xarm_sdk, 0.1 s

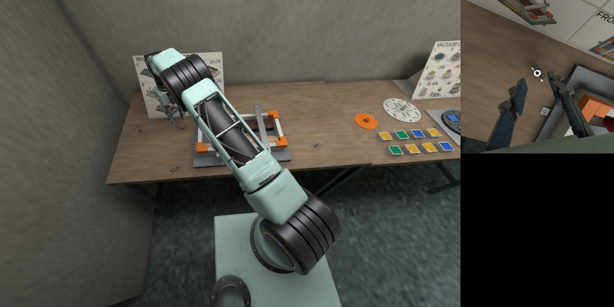R 612 337 918, 0 0 -100, 60 -80 0, 42. Base. Head -5 58. Camera -12 129 1552, 53 -5 -85, -9 -100 0
arm.set_servo_cartesian([612.2, 337.1, 918.1, 179.9, 0.2, 36.9])
arm.set_gripper_position(262)
base.move(0.0, 0.0, 0.0)
head.move(-4.9, 57.9)

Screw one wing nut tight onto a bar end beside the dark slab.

arm.set_servo_cartesian([612.5, 337.3, 888.1, 179.9, 0.1, 36.5])
arm.set_gripper_position(229)
base.move(0.0, -0.1, 0.0)
